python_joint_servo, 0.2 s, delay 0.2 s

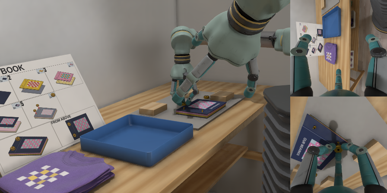R joints 87 62 -83 105 -129 115 -155, 466 -361 58, 0 0 -100, 93 -36 0, 19, tips 0 -17 146, 14 8 146, -17 9 147. L joints 139 -9 112 116 20 134 33, 405 289 283, 33 -66 -68, -91 -2 -41, 142, tips 0 82 147, 71 -41 147, -71 -41 147. Torso joints 257. Base. Camera 441 946 411, 13 -96 -24, -99 -12 -5
right.servo_j([1.522, 1.083, -1.457, 1.828, -2.249, 2.015, -2.705])
right.gripper.move(0.019)
right.move_thumb(0.000, -0.017, 0.146)
right.move_index(0.014, 0.008, 0.146)
right.move_middle(-0.017, 0.009, 0.147)
left.servo_j([2.429, -0.151, 1.947, 2.024, 0.341, 2.331, 0.583])
left.gripper.move(0.142)
left.move_thumb(0.000, 0.082, 0.147)
left.move_index(0.071, -0.041, 0.147)
left.move_middle(-0.071, -0.041, 0.147)
torso.move(0.257)
base.move(0.000, 0.000, 0.000)

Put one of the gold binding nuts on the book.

right.servo_j([1.509, 1.073, -1.454, 1.843, -2.252, 2.007, -2.675])
right.gripper.move(0.004)
right.move_thumb(0.000, -0.005, 0.140)
right.move_index(-0.003, -0.001, 0.137)
right.move_middle(-0.001, 0.001, 0.139)
